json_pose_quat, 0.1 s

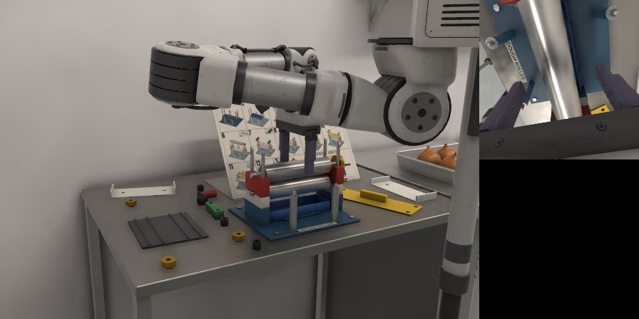R 456 -228 131, 0 0 -100, 71 -71 0, 90. Base. Camera 266 776 400, 30 -92 -25, -95 -31 0
{"arm": {"position": [0.456, -0.228, 0.131], "rotation": [0.002, -0.924, -0.381, 0.000], "gripper": 0.090}, "base": [0.000, 0.000, 0.000]}

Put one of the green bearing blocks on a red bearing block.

{"arm": {"position": [0.472, -0.234, 0.161], "rotation": [0.003, -0.924, -0.382, 0.000]}}
